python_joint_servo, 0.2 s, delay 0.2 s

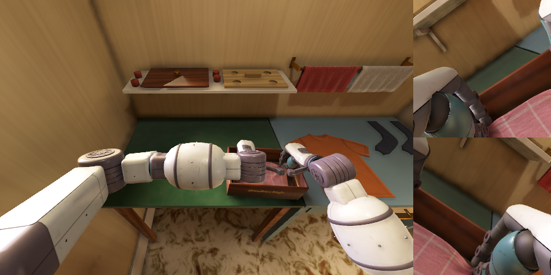R joints 14 36 2 127 20 -69 24, 600 -350 94, 21 -1 -98, 98 -6 21, 0, tips 20 49 153, 31 61 154, 6 61 155. L joints 78 16 -88 111 9 -93 86, 615 -165 94, 21 -1 -98, -98 6 -21, 0, tips 20 -55 151, 31 -67 155, 6 -66 154. Torso joints 494. Base. Head 0 46. Camera 188 0 682, 70 0 -72, 0 -100 0
right.servo_j([0.252, 0.622, 0.029, 2.218, 0.344, -1.205, 0.419])
right.gripper.move(0.000)
right.move_thumb(0.020, 0.049, 0.153)
right.move_index(0.031, 0.061, 0.154)
right.move_middle(0.006, 0.061, 0.155)
left.servo_j([1.369, 0.277, -1.531, 1.938, 0.154, -1.622, 1.501])
left.gripper.move(0.000)
left.move_thumb(0.020, -0.055, 0.151)
left.move_index(0.031, -0.067, 0.155)
left.move_middle(0.006, -0.066, 0.154)
torso.move(0.494)
base.move(0.000, 0.000, 0.000)
head.move(-0.002, 0.798)

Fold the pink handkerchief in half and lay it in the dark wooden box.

right.servo_j([0.243, 0.605, 0.025, 2.197, 0.319, -1.148, 0.414])
right.move_thumb(0.024, 0.077, 0.142)
right.move_index(0.029, 0.046, 0.147)
right.move_middle(0.007, 0.051, 0.150)
left.servo_j([1.364, 0.278, -1.545, 1.920, 0.113, -1.599, 1.509])
left.move_thumb(0.024, -0.072, 0.143)
left.move_index(0.029, -0.051, 0.148)
left.move_middle(0.007, -0.059, 0.150)
